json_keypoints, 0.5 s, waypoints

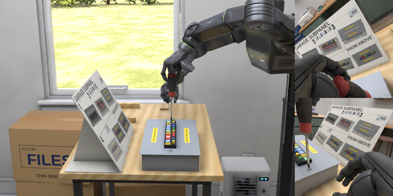R 511 10 114, -3 59 -81, 94 28 17, 18, tips 13 24 104, 20 54 105, 5 55 105, -8 34 56, -18 33 50. L 539 148 244, -1 -1 -100, -99 -14 1, 26, tips 12 -20 104, 20 -58 105, 5 -59 105, -8 -36 47, -18 -35 43. Base. Camera 861 1698 619, -14 -95 -27, -99 15 -1
{"right": {"points": [514.6, -61.0, 211.1, 493.5, 4.7, 111.1, 529.3, 15.2, 117.7], "thumb": [12.5, 24.1, 104.2], "index": [20.0, 54.1, 105.3], "middle": [5.1, 55.1, 105.2], "ring": [-8.3, 33.7, 55.7], "little": [-18.0, 32.7, 50.2]}, "left": {"points": [540.1, 149.6, 364.5, 516.2, 145.2, 244.7, 561.6, 151.5, 244.2], "thumb": [11.5, -20.0, 104.0], "index": [20.4, -58.4, 105.4], "middle": [4.6, -58.6, 104.7], "ring": [-8.3, -36.3, 46.9], "little": [-18.0, -34.7, 42.6]}, "base": [0.0, 0.0, 0.000]}

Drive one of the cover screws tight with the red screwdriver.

{"right": {"points": [514.5, -62.0, 211.0, 493.4, 3.7, 111.0, 529.3, 14.3, 117.6], "thumb": [12.5, 23.9, 104.3], "index": [20.0, 53.6, 104.8], "little": [-17.9, 32.5, 50.1]}, "left": {"points": [540.8, 146.8, 360.4, 526.4, 148.5, 240.3, 557.4, 147.2, 240.6], "thumb": [12.9, -40.8, 97.3], "index": [18.5, -49.5, 103.5], "middle": [5.1, -47.1, 100.7], "ring": [-8.6, -35.6, 46.5], "little": [-17.4, -34.0, 43.4]}, "base": [0.0, 0.1, 0.000]}
